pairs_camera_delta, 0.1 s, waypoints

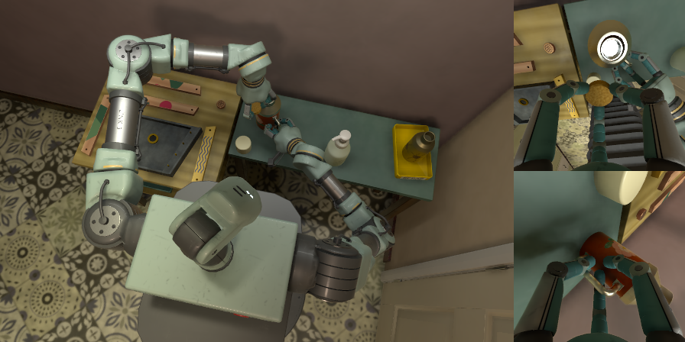R 59 -146 1287, -38 -47 80, -24 -78 -58, 16, tips 0 -16 147, 13 8 147, -14 8 147. L -7 -195 1153, 2 31 95, 99 -14 3, 35, tips 0 25 145, 22 -13 146, -22 -13 146. Base. Camera 1238, -1 -31 -95

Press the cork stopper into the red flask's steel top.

R: position x=+0 y=+0 z=+0 rotation rx=+0.1 ry=+0.1 rz=-0.3 thumb thumb_x=+0 thumb_y=+0 thumb_z=+0 index index_x=+0 index_y=+0 index_z=+0 middle middle_x=+0 middle_y=+0 middle_z=+0 | L: position x=+31 y=-41 z=-4 rotation rx=-0.4 ry=-5.0 rz=-14.9 grip=-15 thumb thumb_x=+0 thumb_y=-29 thumb_z=-17 index index_x=-37 index_y=+21 index_z=-28 middle middle_x=+37 middle_y=+22 middle_z=-28 | base forward=+0 left=-1 turn_left=+0.0
